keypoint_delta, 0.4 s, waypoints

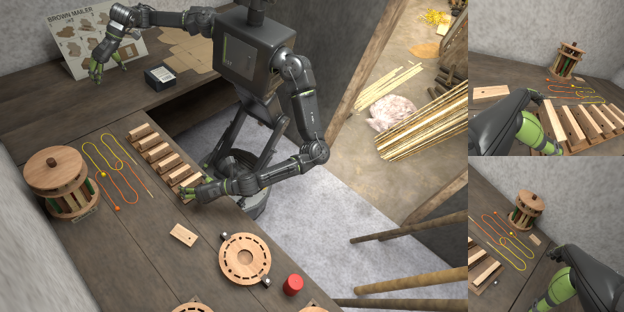R -406 733 958, 0 100 0, -64 0 -76, 96, tips 15 -12 123, 21 106 124, 4 106 125, -13 107 122, -28 104 102. L -67 931 613, -57 55 62, 74 0 68, 87, tips 15 5 125, 23 -98 126, 6 -97 125, -10 -42 56, -22 -42 51. Base. Camera 1001, 7 77 63, 100 -9 0

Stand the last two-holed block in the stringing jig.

R500500500 L500507502488501489510500508t500486502i500506502m500508500r500500500l501501501 B500500500
